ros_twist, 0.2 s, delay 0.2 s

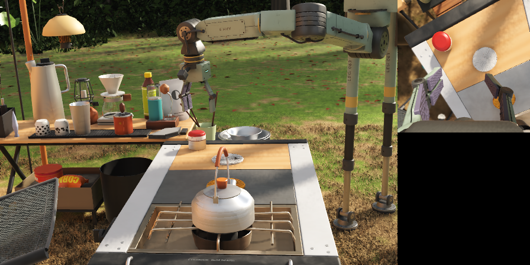R 724 -277 172, -9 -2 -100, -32 95 1, 85. Camera 1705 1008 545, -58 -77 -27, -79 61 -5

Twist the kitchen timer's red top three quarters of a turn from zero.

twist: {linear: {x: -0.078, y: -0.134, z: -0.122}, angular: {x: 0.07, y: -0.08, z: 0.75}}
gripper: {position: 0.085}
